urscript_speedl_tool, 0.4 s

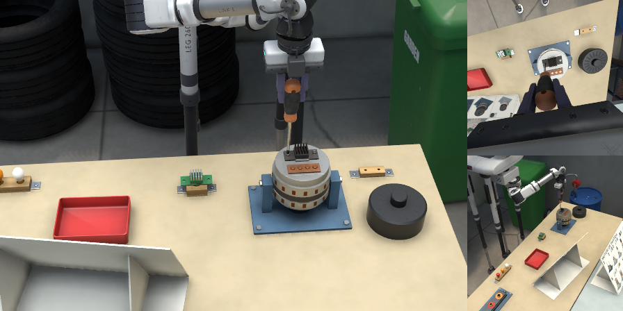R 113 943 1224, 1 100 0, 100 0 9, 31. Base. Camera 1261, 0 67 74, 100 0 0

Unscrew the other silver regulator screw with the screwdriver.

speedl(in_tool([0.005, 0.010, 0.000, 0.00, 0.00, -2.10]), a=5)
rq_move(205)
set_base([0.000, 0.000, 0.000])
